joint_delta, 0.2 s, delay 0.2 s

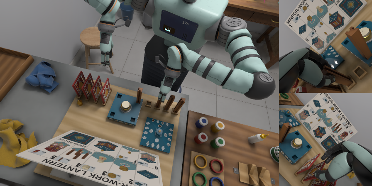R joints 92 81 -60 130 -126 85 -149, 466 -171 1038, 0 0 -100, 94 34 0, 30, tips 13 18 105, 18 60 105, 3 61 105. L joints 96 53 -78 131 99 -121 155, 443 95 938, 0 0 -100, -97 -25 0, 18, tips 13 -23 104, 18 -53 106, 3 -54 105. Torso joints 194. Base. Camera 807 140 1543, -46 -20 -87, -50 86 7

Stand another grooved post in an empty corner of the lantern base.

R500500500500500500500499t500501500i500500500m500499500 L530515519498539503476485t501497499i500502499m500500500 B500500500
